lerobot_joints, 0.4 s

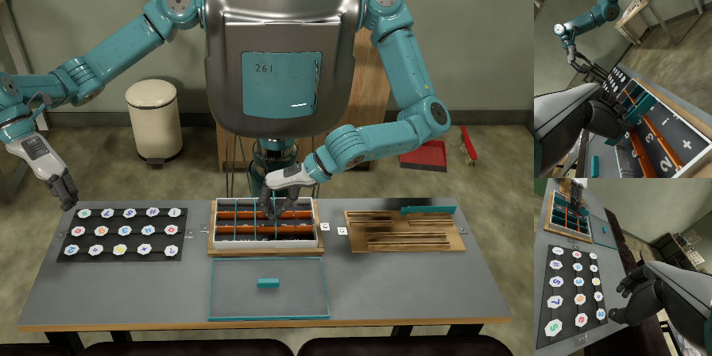R joints 45 53 -1 81 78 -93 -44, 520 -452 138, 0 0 -100, 71 71 0, 33, tips 15 23 125, 24 70 125, 7 70 125. L joints 59 20 -56 93 75 -66 -43, 482 -24 50, 11 -16 -98, 8 98 -15, 0, tips 16 -43 123, 20 -55 124, 4 -54 127. Torso joints 255. Base. Camera 1209 -75 784, -75 3 -66, 3 100 1
{"right_j1.pos": 44.8, "right_j2.pos": 53.5, "right_j3.pos": -1.4, "right_j4.pos": 81.0, "right_j5.pos": 78.1, "right_j6.pos": -93.1, "right_j7.pos": -44.1, "right_grip.pos": 34, "right_thumb_x.pos": 14.9, "right_thumb_y.pos": 22.8, "right_thumb_z.pos": 124.6, "right_index_x.pos": 23.6, "right_index_y.pos": 70.4, "right_index_z.pos": 125.1, "right_middle_x.pos": 6.5, "right_middle_y.pos": 70.3, "right_middle_z.pos": 125.2, "left_j1.pos": 58.8, "left_j2.pos": 20.2, "left_j3.pos": -55.9, "left_j4.pos": 93.4, "left_j5.pos": 75.4, "left_j6.pos": -65.8, "left_j7.pos": -42.8, "left_grip.pos": 0, "left_thumb_x.pos": 15.6, "left_thumb_y.pos": -42.7, "left_thumb_z.pos": 122.6, "left_index_x.pos": 20.5, "left_index_y.pos": -55.0, "left_index_z.pos": 123.9, "left_middle_x.pos": 3.8, "left_middle_y.pos": -54.0, "left_middle_z.pos": 126.9, "t1.pos": 255.3, "forward.pos": 0.0, "left.pos": 0.0, "turn_left.pos": 0.0}

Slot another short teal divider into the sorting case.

{"right_j1.pos": 44.8, "right_j2.pos": 53.5, "right_j3.pos": -1.4, "right_j4.pos": 81.0, "right_j5.pos": 78.1, "right_j6.pos": -93.1, "right_j7.pos": -44.1, "right_grip.pos": 34, "right_thumb_x.pos": 15.3, "right_thumb_y.pos": 22.6, "right_thumb_z.pos": 124.4, "right_index_x.pos": 23.5, "right_index_y.pos": 69.8, "right_index_z.pos": 125.2, "right_middle_x.pos": 6.5, "right_middle_y.pos": 70.0, "right_middle_z.pos": 125.4, "left_j1.pos": 58.4, "left_j2.pos": 19.9, "left_j3.pos": -56.0, "left_j4.pos": 92.1, "left_j5.pos": 76.3, "left_j6.pos": -66.0, "left_j7.pos": -43.4, "left_grip.pos": 0, "left_thumb_x.pos": 19.8, "left_thumb_y.pos": -58.4, "left_thumb_z.pos": 115.4, "left_index_x.pos": 20.6, "left_index_y.pos": -45.3, "left_index_z.pos": 119.8, "left_middle_x.pos": 4.1, "left_middle_y.pos": -49.4, "left_middle_z.pos": 125.0, "t1.pos": 255.3, "forward.pos": -0.1, "left.pos": 0.1, "turn_left.pos": 0.0}
